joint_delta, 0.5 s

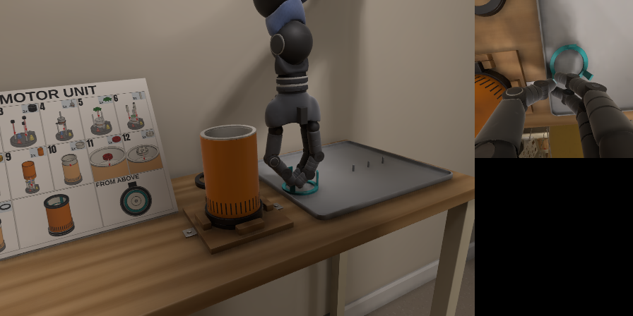R joints 87 40 -122 125 -63 -21 -70, 515 -196 51, -1 0 -100, -49 -87 1, 0, tips 0 -7 176, 15 10 178, -15 5 177. Torso joints 901. Base. Camera 163 308 307, 68 -66 -32, -71 -70 -7

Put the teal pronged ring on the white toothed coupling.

R542506508533477532529500t500506497i500494498m500497499 T498 B500500500
